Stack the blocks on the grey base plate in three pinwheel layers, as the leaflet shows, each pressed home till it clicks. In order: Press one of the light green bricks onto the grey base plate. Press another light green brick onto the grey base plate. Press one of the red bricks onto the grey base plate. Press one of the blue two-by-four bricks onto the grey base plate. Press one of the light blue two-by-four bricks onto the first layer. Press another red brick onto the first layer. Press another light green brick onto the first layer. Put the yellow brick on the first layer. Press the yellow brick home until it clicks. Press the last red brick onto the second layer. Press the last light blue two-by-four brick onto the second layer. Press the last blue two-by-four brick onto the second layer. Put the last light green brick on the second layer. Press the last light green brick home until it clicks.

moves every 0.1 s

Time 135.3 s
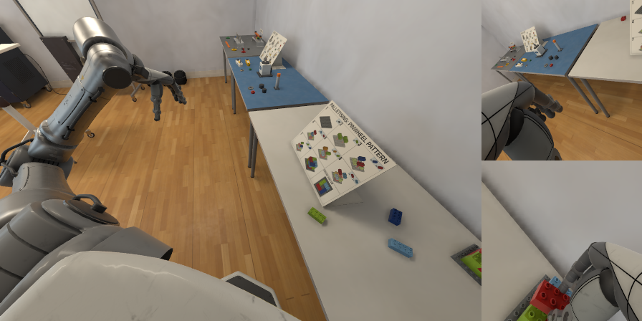C548 R705644281499600500588500548013t515531634i517572635m507549568r489547560e652557192 L441576381500600500460500408104t509510633i525388635m507387635r489387631e375581317

R546500480500518499500t504537484
R537504483500515499500t504537484
R521510490500509499500t504537484
R509511496t504537484
R501508499499501499500t504537484
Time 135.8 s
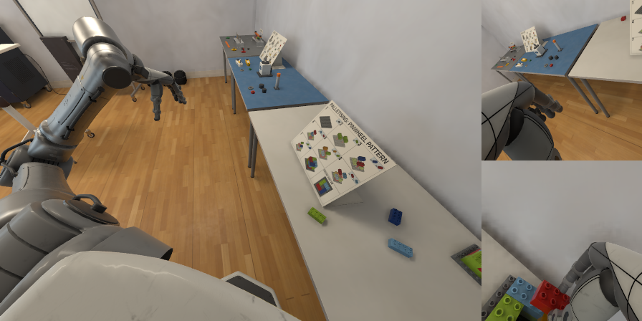C548 R719648275500600500595500531013t515531634i517572635m507549568r489547560e652562195 L441576381500600500460500408104t509510633i525388635m507387635r489387631e375580317

Rt504537484
Rt504537484
R499499499t504537484
Rt504537484
Rt504537484
R499500500t504537484
R499500502t504537484
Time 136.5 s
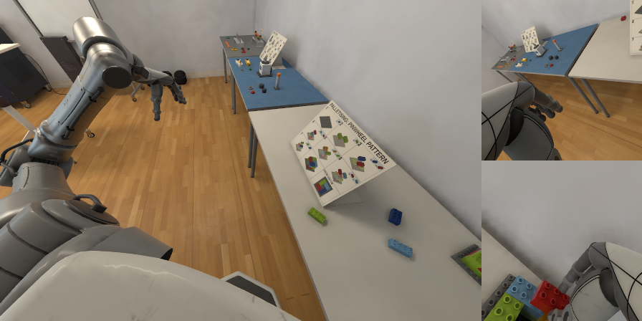C548 R719648275500600500595500531013t515531634i517572635m507549568r489547560e652563196 L441576381500600500460500408104t509510633i525388635m507387635r489387631e375580317

R499500502500500499500t504537484
R498501501t504537484
R499503500t504537484
R501503499t504537484
R501501500t504537484
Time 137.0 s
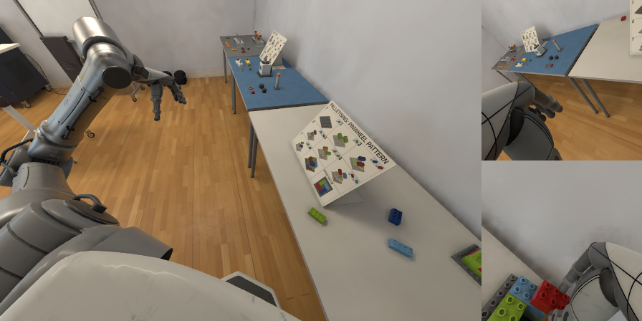C548 R719650276501600500595499531013t515531634i517572635m507549568r489547560e652565196 L441576381500600500460500408104t509510633i525388635m507387635r489387631e375580317

R499500501t504537484
R497500501t504537484
R496500499t504537484
R497500497t504537484
R500500496t504537484
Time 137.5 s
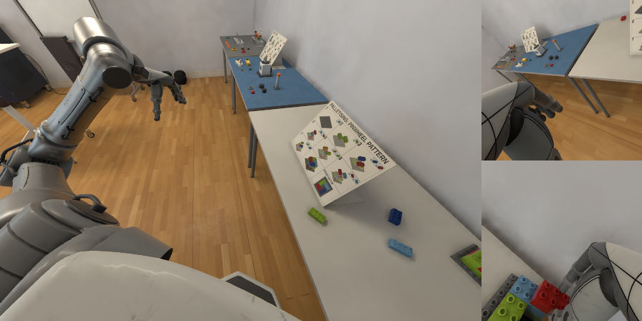C548 R718650276501600500595499531013t515531634i517572635m507549568r489547560e652565196 L441576381500600500460500408104t509510633i525388635m507387635r489387631e375580317

R501501497t504537484
R501502499t504537484
R500505501t504537484
R500509501t504537484
R499512500t504537484
